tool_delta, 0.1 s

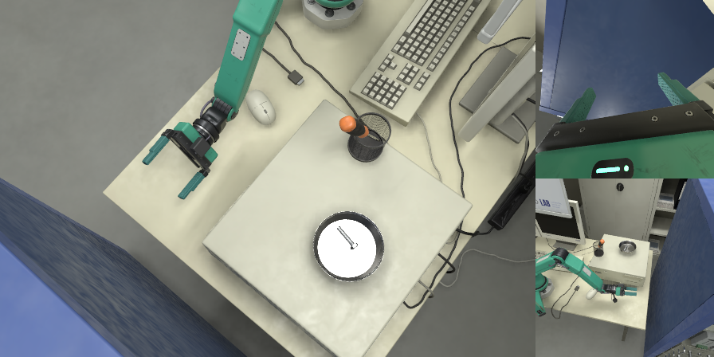R -253 1115 349, -58 -9 -81, 54 70 -46, 110. Camera 1289, -2 96 30, 100 2 0

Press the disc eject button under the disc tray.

R500475493502502500500
